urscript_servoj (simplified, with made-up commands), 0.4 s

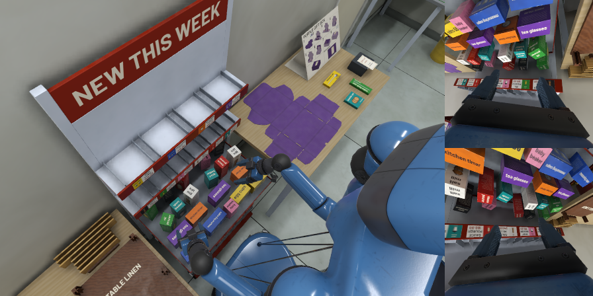R joints 6 -21 123 25 -68 -38, 431 -164 1008, 58 33 -74, -50 87 0, 79. L joints 6 -21 123 25 -68 -38, 431 164 1008, 58 -33 -74, 50 87 0, 79. Torso joints 831. Base. Camera 230 329 2160, 26 -41 -87, -78 -63 7
right: servoj([0.1020, -0.3677, 2.1515, 0.4350, -1.1867, -0.6634])
right: rq_move(41)
left: servoj([0.1043, -0.3667, 2.1509, 0.4366, -1.1906, -0.6659])
left: rq_move(41)
set_torso([0.831])
set_base([0.000, 0.000, 0.0000])

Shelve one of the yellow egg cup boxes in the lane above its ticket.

right: servoj([0.1147, -0.3642, 2.1462, 0.4446, -1.1912, -0.6752])
left: servoj([0.0904, -0.3643, 2.1508, 0.4256, -1.1881, -0.6517])
set_base([0.016, -0.039, -0.0413])
